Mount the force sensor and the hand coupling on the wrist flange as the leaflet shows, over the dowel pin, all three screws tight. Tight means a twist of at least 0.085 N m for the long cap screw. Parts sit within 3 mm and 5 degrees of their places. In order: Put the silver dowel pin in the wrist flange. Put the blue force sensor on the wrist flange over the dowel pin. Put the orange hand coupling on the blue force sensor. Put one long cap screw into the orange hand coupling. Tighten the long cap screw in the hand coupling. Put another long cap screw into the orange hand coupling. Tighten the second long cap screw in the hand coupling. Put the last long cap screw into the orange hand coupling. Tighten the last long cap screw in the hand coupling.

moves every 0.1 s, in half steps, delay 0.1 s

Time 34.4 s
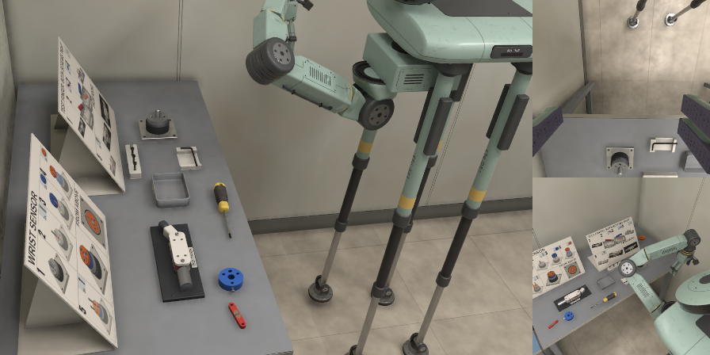C536 R533694691500600500527500404120e523669609

hold
B502498500
B508493500
B517485500
B526477500
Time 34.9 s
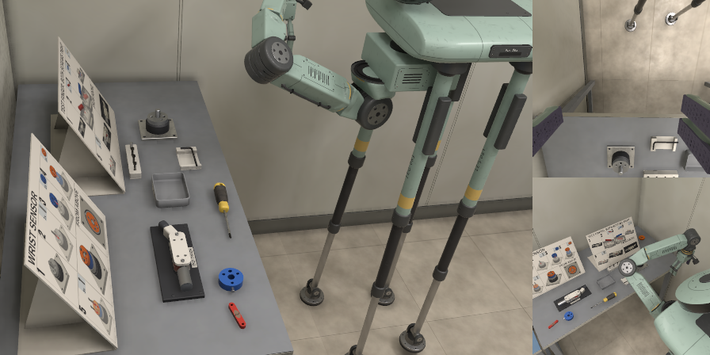C536 R531693692500600500527500404120e522669610

B533470500
B539465501
B544462501
B547460501
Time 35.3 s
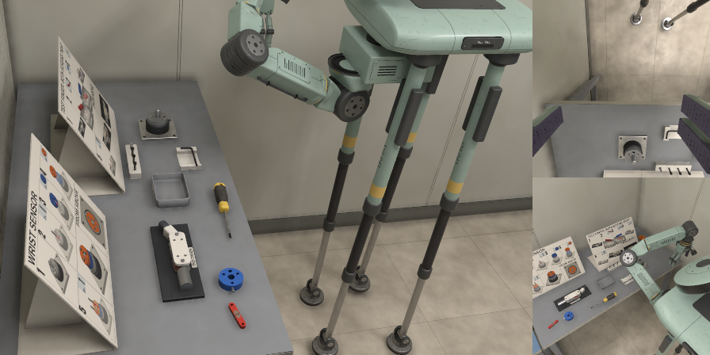C536 R514693701500600500527500404120e507669617

B547459500
B547458500
B544461500
B540464501
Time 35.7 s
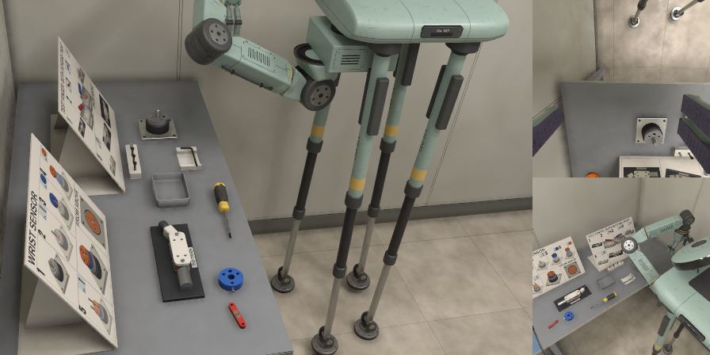C536 R491694712500600500527500404120e484669628

B535469501
B528475500
B521482500
B512489500
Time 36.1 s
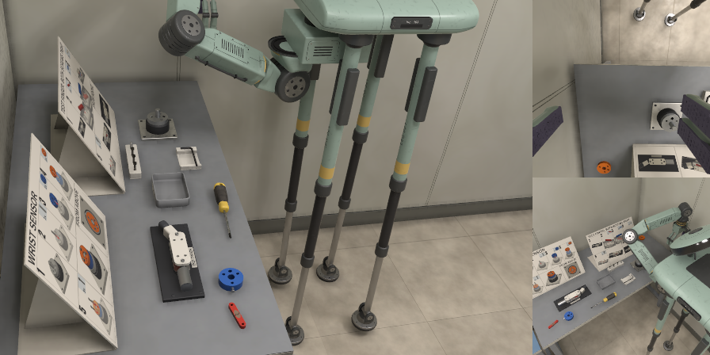C536 R474694720500600500527500404120e466669637

hold
hold
hold
hold
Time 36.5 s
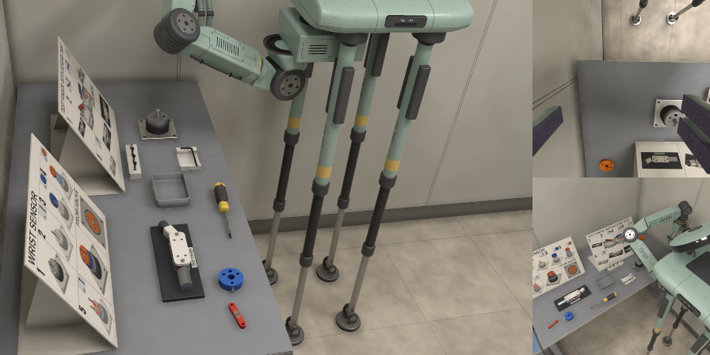C536 R472693721500600500527500404120e462669639

hold
hold
R493506485500498500460
R486514468500498500460
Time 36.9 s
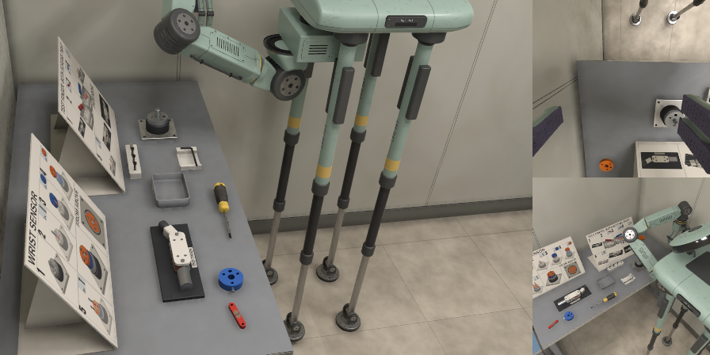C536 R472694721500600500527500404120e462669639

R476522447500496500460e515522446
R472528435500494500460e535512425
R466534422500492500460e545514414
R462536415500490500460e559510410
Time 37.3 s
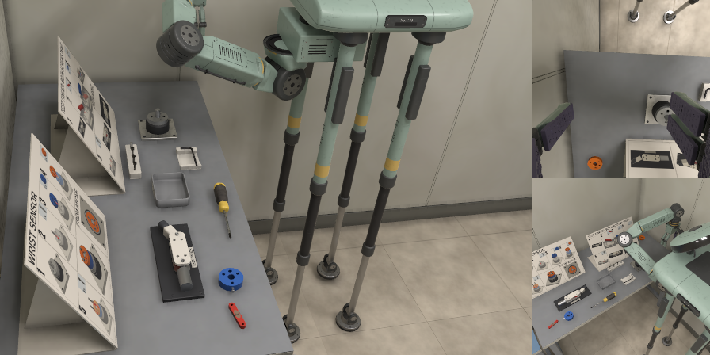C536 R467699709500600500531500405098e466672628

R459538411500488500460e562516414
R459538411498486499460e568508422
R458540409498486499460e565514429
R460538410499486502460e569510437
